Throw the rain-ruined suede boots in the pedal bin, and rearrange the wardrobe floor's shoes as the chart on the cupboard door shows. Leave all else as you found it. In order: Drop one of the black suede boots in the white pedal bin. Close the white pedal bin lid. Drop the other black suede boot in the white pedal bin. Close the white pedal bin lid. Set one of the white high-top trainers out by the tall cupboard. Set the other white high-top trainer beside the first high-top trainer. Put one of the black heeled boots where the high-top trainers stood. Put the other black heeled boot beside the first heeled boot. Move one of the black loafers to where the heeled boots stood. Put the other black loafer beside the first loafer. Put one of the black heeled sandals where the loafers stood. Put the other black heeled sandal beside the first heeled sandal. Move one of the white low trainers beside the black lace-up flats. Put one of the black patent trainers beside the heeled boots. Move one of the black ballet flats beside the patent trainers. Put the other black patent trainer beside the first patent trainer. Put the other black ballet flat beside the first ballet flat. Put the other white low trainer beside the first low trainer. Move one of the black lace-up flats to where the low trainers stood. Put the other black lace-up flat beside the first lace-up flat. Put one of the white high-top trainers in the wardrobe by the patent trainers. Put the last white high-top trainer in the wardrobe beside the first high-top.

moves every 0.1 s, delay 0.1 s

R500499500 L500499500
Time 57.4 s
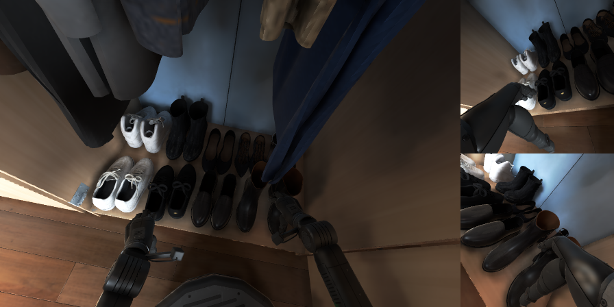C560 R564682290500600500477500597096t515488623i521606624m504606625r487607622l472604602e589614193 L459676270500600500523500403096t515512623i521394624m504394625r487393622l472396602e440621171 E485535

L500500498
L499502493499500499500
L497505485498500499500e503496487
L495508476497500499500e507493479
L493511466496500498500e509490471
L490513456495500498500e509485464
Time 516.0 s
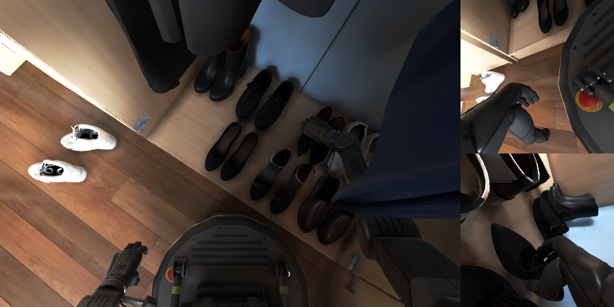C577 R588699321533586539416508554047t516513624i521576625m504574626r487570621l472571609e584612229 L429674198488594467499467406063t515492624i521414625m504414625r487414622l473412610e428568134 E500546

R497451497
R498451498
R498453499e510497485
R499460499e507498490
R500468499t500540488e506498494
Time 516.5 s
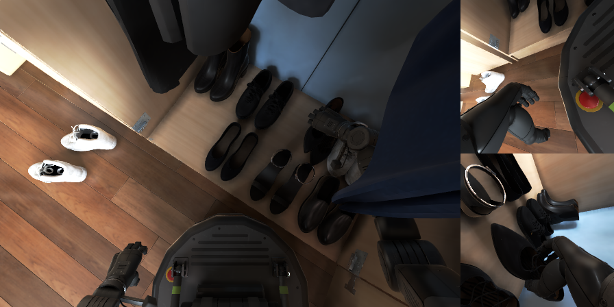C577 R587676320532586539416507554047t516513624i521576625m504574626r487570621l472571609e593611216 L429674198488594467499467406063t515492624i521414625m504414625r487414622l473412610e428568134 E500546

R500481499
hold
hold
hold
R490500496499500500500
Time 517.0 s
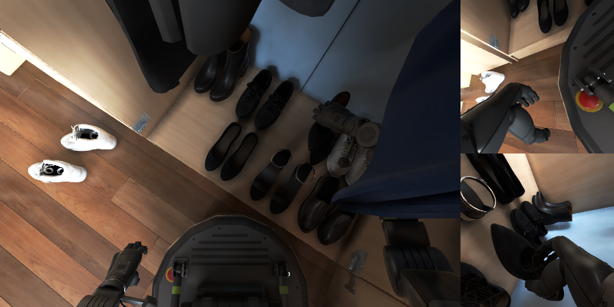C577 R587667320532586539416507554047t516513624i521576625m504574626r487570621l472571609e594610214 L429674198488594467499467406063t515492624i521414625m504414625r487414622l473412610e428568134 E500546

R480502491498500500500
R472504487497500500500
R469504485496500501500
R462504482496501501500
R457503480496502501500e471511486
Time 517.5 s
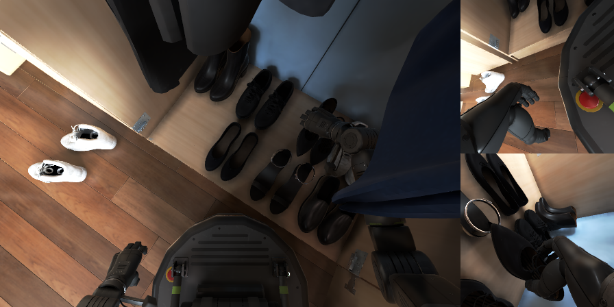C577 R575670314532589534416509554047t516513624i521576625m504574626r487570621l472571609e590612211 L429674198488594467499467406063t515492624i521414625m504414625r487414622l473412610e428568134 E500546

R453501478496503501500
R453499477497503501500
R453495477498504502500t499540488i500476494r501496499e474505483
R455493479498504502500e486502486
R460492481499504502500e497500491
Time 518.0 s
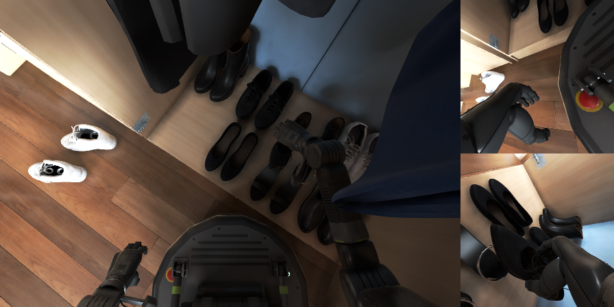C577 R550670302531591527419510558047t515513624i521576625m504574626r487570621l472571609e575617203 L429675198488594467499467406063t515492624i521414625m504414625r487414622l473412610e428569134 E500546

R467492483500504502500e501500493
R472491486500504502500e500499495
R478492490500503502500e499499497
R487494494e499500498
R495498497500501501500e500500499
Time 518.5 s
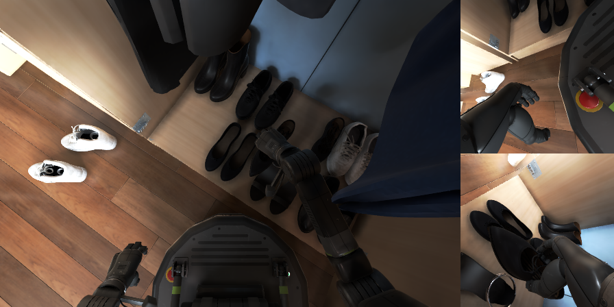C577 R535667295530592525423508563047t514513624i521576625m504574626r488571621l472571609e573617200 L429675198488594467499467406063t515492624i521414625m504414625r487414622l473412610e429569134 E500546

Rt502540488i499477494
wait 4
R500499499t503540489m500485495
hold
hold
R500499500
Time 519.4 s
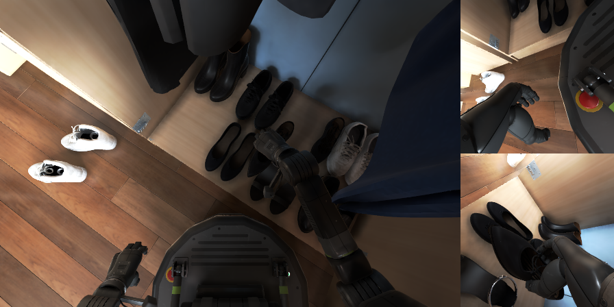C577 R534667294529592524423508564047t515512624i521576625m504574626r488571621l472571609e573617199 L429675198488594467499467406063t515492624i521414625m504414625r487414622l473412610e428569134 E500546

hold
B502502504
B507507516
B514515532
R499499500500500499500 B520523547
B525529559
